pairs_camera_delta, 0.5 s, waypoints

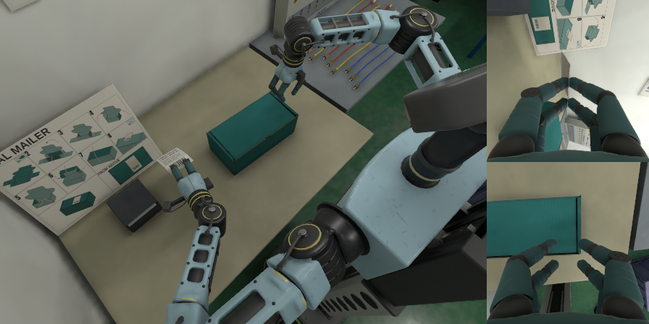R 135 -229 933, -3 43 90, 80 -53 28, 30, tips 19 -23 131, 19 23 131, -19 23 131, -19 -23 131. L -180 14 822, -48 -57 66, -16 -69 -71, 0, tips 19 7 130, 19 -5 130, -19 -6 131, -19 6 131. Base. Camera 1722, -1 -48 -88

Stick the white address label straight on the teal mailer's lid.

R: position x=-49 y=-38 z=+47 rotation rx=+4.4 ry=-4.1 rz=-0.6 grip=+1 thumb thumb_x=+0 thumb_y=+0 thumb_z=+0 index index_x=+0 index_y=+0 index_z=-1 middle middle_x=+0 middle_y=+0 middle_z=+0 ring ring_x=+0 ring_y=+0 ring_z=-1 | L: position x=+70 y=-94 z=+50 rotation rx=+0.0 ry=+0.3 rz=+0.4 thumb thumb_x=+0 thumb_y=-6 thumb_z=-3 index index_x=+0 index_y=+11 index_z=-5 middle middle_x=+0 middle_y=+12 middle_z=-5 ring ring_x=+0 ring_y=-14 ring_z=-8 | base forward=+0 left=+0 turn_left=+0.0
